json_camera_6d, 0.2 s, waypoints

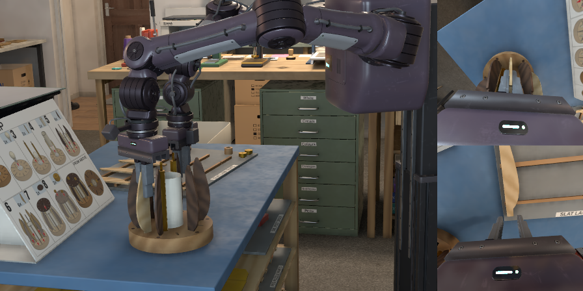R -94 66 1880, 3 97 24, 43 -23 88, 31. L -152 95 1524, 4 97 24, -72 -14 68, 4. Base. Camera 574, -4 -97 -24
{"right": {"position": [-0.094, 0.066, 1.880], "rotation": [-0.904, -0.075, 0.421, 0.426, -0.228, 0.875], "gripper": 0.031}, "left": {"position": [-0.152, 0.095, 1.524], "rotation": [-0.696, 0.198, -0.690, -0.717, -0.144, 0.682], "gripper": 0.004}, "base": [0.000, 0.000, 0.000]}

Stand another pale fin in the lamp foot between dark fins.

{"right": {"position": [-0.094, 0.068, 1.881], "rotation": [-0.906, -0.075, 0.417, 0.423, -0.228, 0.877], "gripper": 0.031}, "left": {"position": [-0.152, 0.097, 1.524], "rotation": [-0.696, 0.198, -0.690, -0.717, -0.144, 0.682], "gripper": 0.014}, "base": [-0.001, 0.000, 0.000]}
